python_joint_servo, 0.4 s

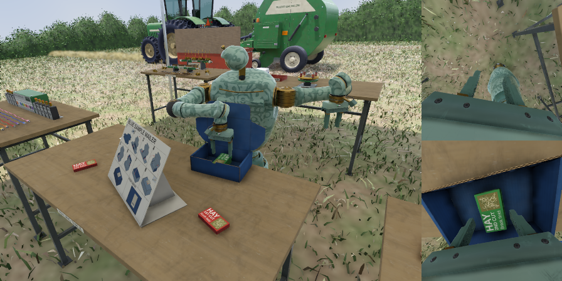R joints 104 12 -82 92 -132 118 46, 518 4 86, 0 3 -100, -11 -99 -3, 76. L joints 108 124 -65 134 -126 141 -8, 240 481 174, -1 -1 -100, 55 -84 0, 51. Torso joints 173. Base. Camera 1479 347 623, -84 -35 -42, -37 93 -4
right.servo_j([1.815, 0.208, -1.430, 1.597, -2.306, 2.055, 0.799])
right.gripper.move(0.076)
left.servo_j([1.890, 2.156, -1.128, 2.336, -2.201, 2.469, -0.148])
left.gripper.move(0.051)
torso.move(0.173)
base.move(0.000, 0.000, 0.000)

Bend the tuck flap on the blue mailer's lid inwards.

right.servo_j([1.943, 0.281, -1.362, 1.623, -2.267, 2.207, 0.960])
right.gripper.move(0.030)
left.servo_j([1.838, 1.715, -0.946, 2.336, -2.202, 2.616, 0.621])
